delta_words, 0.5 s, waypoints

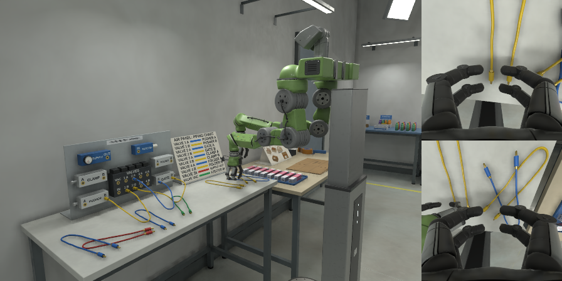R 189 424 1840, 0 100 0, 54 0 84, 25, tips 18 -21 131, 18 21 131, -18 21 131, -18 -21 131. L 135 525 1706, 1 100 0, 54 0 84, 26, tips 19 21 130, 18 -21 131, -18 -21 131, -18 21 131. Base. Camera 578, 0 16 99, 100 2 0

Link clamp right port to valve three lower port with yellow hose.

R left 1 cw 1 open 1i500500500m500500500r500500500 L right 1 down 45 near 3 tipaway 0 close 16t500490497i500512495m500512495r500488495 B500500500
